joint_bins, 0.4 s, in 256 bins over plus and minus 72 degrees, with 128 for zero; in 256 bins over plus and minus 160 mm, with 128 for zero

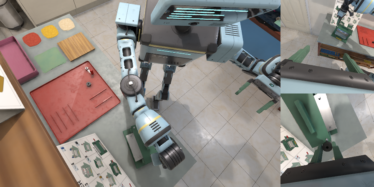R joints 113 -7 -82 33 -99 93 -160, 642 -7 175, 0 -1 -100, -35 94 -1, 31. L joints 22 60 50 134 -76 90 -6, 367 368 352, 58 -52 -62, -67 -75 1, 110. Torso joints 413. Base. Camera 664 -170 947, -41 4 -91, -10 99 9

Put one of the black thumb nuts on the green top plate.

125 132 127 136 127 127 132 0 128 128 128 128 128 128 128 255 128 128 128 128
